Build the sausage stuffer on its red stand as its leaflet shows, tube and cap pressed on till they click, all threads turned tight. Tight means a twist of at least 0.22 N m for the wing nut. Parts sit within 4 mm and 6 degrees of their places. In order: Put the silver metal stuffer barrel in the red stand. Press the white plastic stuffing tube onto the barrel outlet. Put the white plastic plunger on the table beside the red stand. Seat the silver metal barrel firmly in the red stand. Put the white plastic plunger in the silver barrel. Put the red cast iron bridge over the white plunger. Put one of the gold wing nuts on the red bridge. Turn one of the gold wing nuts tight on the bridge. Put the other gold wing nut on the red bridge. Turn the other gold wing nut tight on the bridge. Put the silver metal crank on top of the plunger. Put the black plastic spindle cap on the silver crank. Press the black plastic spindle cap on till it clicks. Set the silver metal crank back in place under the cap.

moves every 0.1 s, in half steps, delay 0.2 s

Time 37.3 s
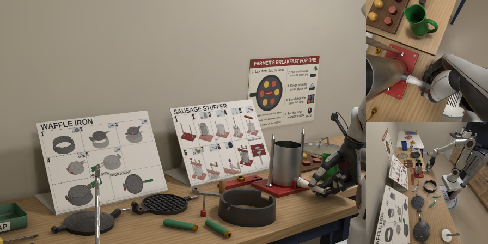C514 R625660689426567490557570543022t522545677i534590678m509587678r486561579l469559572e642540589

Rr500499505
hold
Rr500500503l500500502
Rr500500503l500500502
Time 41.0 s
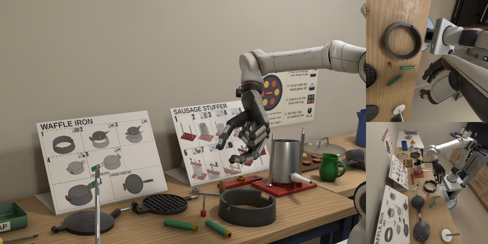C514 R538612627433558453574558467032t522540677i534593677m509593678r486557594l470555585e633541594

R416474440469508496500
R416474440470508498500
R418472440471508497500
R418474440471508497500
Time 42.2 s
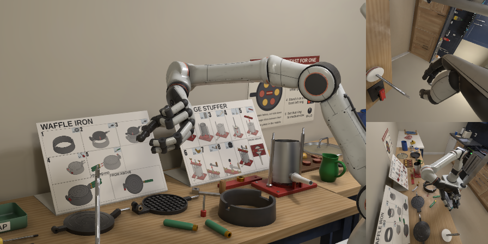C514 R481596586431536437571516432032t522540677i534593677m509593678r486557594l470555585e596556606

R417492438483508500500
R428504447485508501500
R448520461488506502500
R471526478491504503500
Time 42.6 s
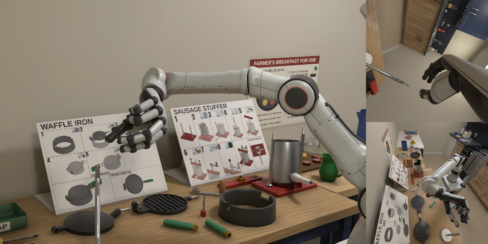C514 R462593573430530435569504428032t522540677i534593677m509593678r486557594l470555585e582566605

R488522491
R500510500
R504502501
hold
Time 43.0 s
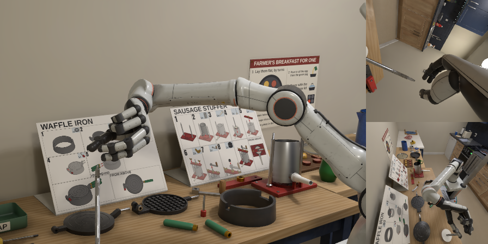C514 R454598567429526435567500426032t522540677i534593677m509593678r486557594l470555585e577571604

hold
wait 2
R504498501
R506496500
hold
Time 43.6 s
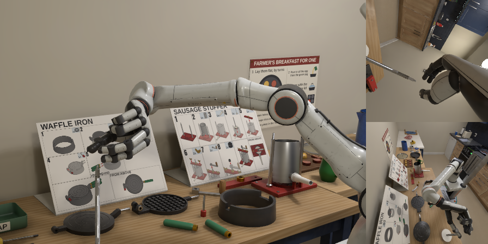C514 R454598567428526435567500426032t522540677i534593677m509593678r486557594l470555585e577571604

hold
hold
R502512499502504499500
R502528499502508499500
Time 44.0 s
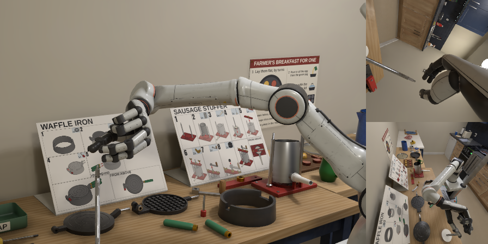C514 R454598567428526435567500426032t522540677i534593677m509593678r486557594l470555585e578570604

R503546497500508500500
R504562499501506502500
R502568499
R503562501t500504500i500499501m500498501
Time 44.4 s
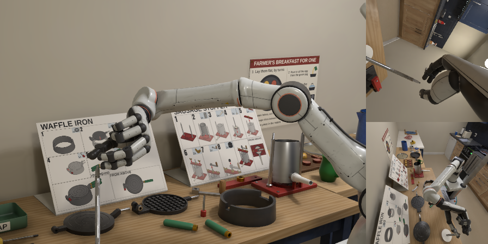C514 R454604567425526439564500423032t522540677i534593677m509593678r486557594l470555585e579568603

R504544501t500506500i500497501m500496501
R504526501i500496500m500495500
R504508499t500505500i500494500m500494500
Rt500505500i500494500m500494500
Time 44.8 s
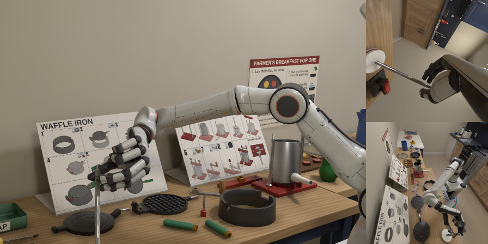C514 R454618567425526440563501422027t522543677i534592678m509591679r486557594l470555585e578570604

Rt500505500i500494500m500494500
Rt500505500i500494500m500494500
Rt499505500i500494500m500494500
Rt499500499i500494499m500499499
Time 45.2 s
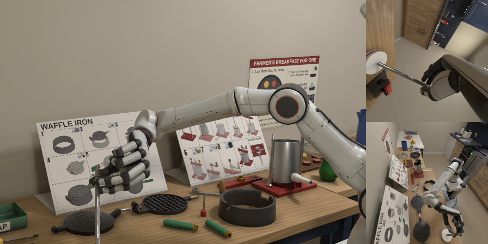C514 R454619567425526440563501422013t522549677i534585678m509584678r486557594l470555585e578570604

Rt500505498i499497499m500497498
Rt501513496i498495498m500494497r500500497l501501497
Rt502520494i498493497m499491496r500500496l501501496
Rt502521494i498491497m499490496r500500496
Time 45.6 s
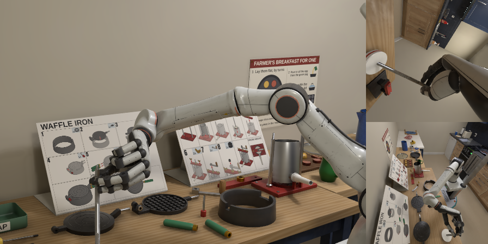C514 R454619567425526440563501422009t522550677i534580678m509581678r486557594l470555585e578570604

R503496501r500500496l501501496
R503486501r500500496
R506474500t502519493i498490496r500501496l500501497
R525452506506500504500r500501496l500501497
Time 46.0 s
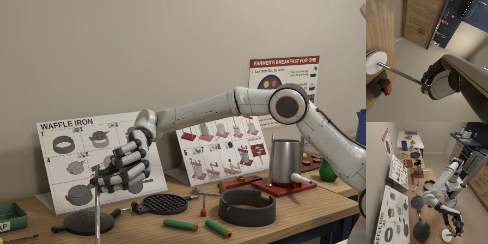C514 R454619567425526440563501422007t522552677i534581678m509581678r486557589l470557580e578570604

R548438515513496508500
R571438526519494512500r499501496l500501497
R586450534524490513500
R594458537528488514500t500519494r499501497l500501497
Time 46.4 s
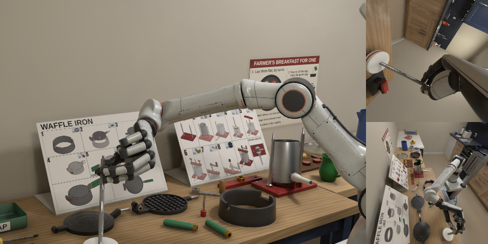C514 R459611569424527440563507423006t522552677i534581678m509580678r486558584l470558576e583564603

R592462540531486515500
R593464542531482517500m499492496r500502499
R592466544534480518500
R590468547538478517500
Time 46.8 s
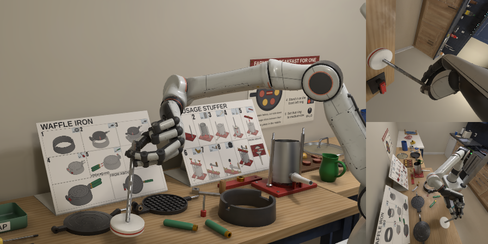C514 R478602577425529441566529431007t523552677i534582678m509579678r486559580l469559573e600552601

R589468547539476514500
R587468550539474514500t497519493i498487496m500494498r499501499
R587468550539470514500
R585470551540468511500
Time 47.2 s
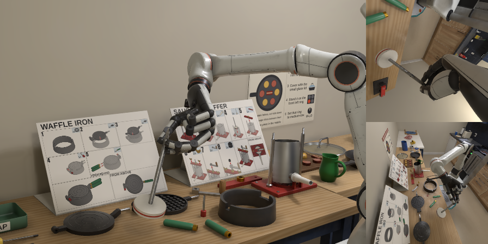C514 R498596587430535438569554452007t525552677i533583679m508578677r486560580l469559572e616545597

R586470553540466511500t495519493m500496498
R584468553539464510500
R583468556541460507500
R579470557542458504500t493519493i498485495m500497499
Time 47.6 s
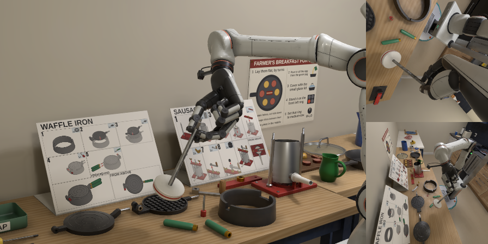C514 R517590598440546435570570485006t526552677i534584679m509577677r485561579l469559572e627542593

R579470557539458503500
R577470558538458499500
R575470556537456496500
R573472557535456492500
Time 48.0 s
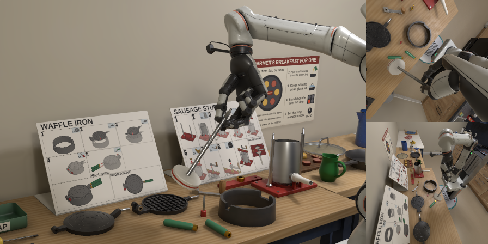C514 R536584611457563435565572526006t524553677i534584679m509576677r485561579l469559572e634541590

R572472560533456491500t498516494i498493497m499494497
R570474562531454487500
R569474563530456483500
R568474561529456479500
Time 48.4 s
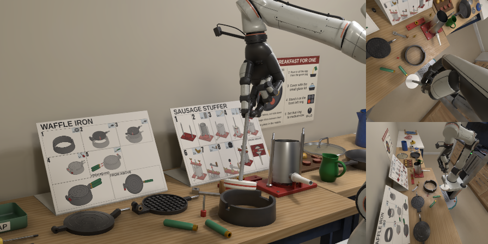C514 R553579624480580443553558562001t521555676i533577677m509579678r485561579l469559572e638540587

R568476561527456476500
R567476564527458474500
R566478568526460470500t500514495m500491496
R565478571524462466500
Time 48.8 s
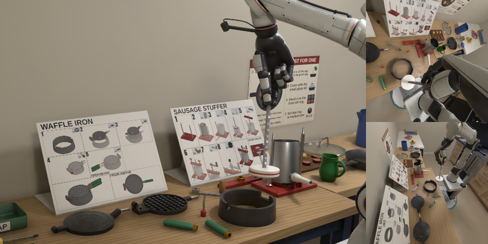C514 R569574638509591459535536587001t520556675i533577677m508580678r485561579l469559572e641540586

R564480573522464465500
R562480574521466463500
R559482577518468462500
R555484578518470460500
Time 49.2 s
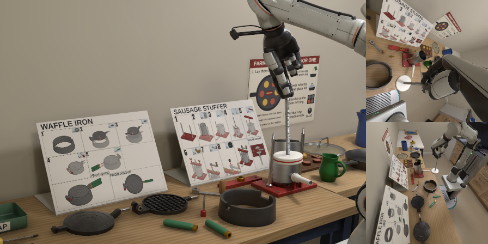C514 R585570654539590481514515598001t520556675i533577677m508580678r485561579l469559572e645540584

R552486583517472458500
R549486587515476459500t502513496m500489495
R545488592513478459500
R537490595513480459500
